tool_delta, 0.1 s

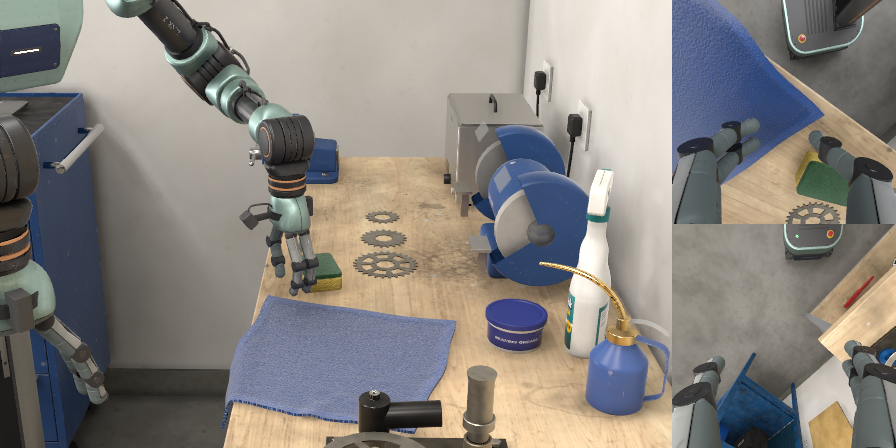R -285 467 717, 0 100 0, 72 0 69, 126, tips 0 -75 146, 12 74 147, -12 74 147. L -76 648 1396, 1 100 0, -50 0 87, 54, tips 0 36 146, 12 -34 146, -12 -35 147. Camera 710, 0 37 93, 100 0 0

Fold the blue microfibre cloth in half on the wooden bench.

R500500500 L508522499501501504501t500500500i500500500m500500500
